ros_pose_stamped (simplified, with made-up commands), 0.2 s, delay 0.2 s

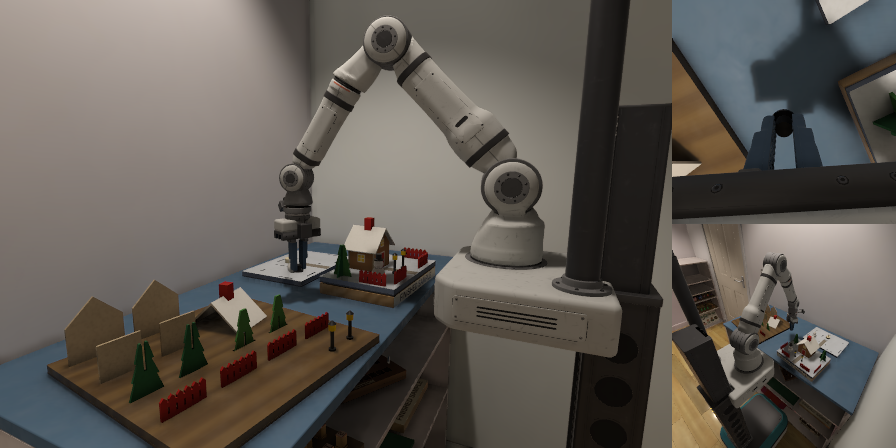R 547 69 96, 0 0 -100, -46 -89 0, 15. Base. Camera -17 958 387, 45 -88 -17, -89 -45 0
pose: {position: {x: 0.5467, y: 0.0688, z: 0.0959}, orientation: {x: -0.971, y: 0.238, z: 0.000, w: 0.002}}
gripper: {position: 0.0152}
base: {forward: 0.0000, left: 0.0000, turn_left: 0.000}

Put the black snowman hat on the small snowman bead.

pose: {position: {x: 0.6177, y: -0.0244, z: 0.1126}, orientation: {x: -0.965, y: 0.262, z: 0.000, w: -0.001}}
gripper: {position: 0.0106}
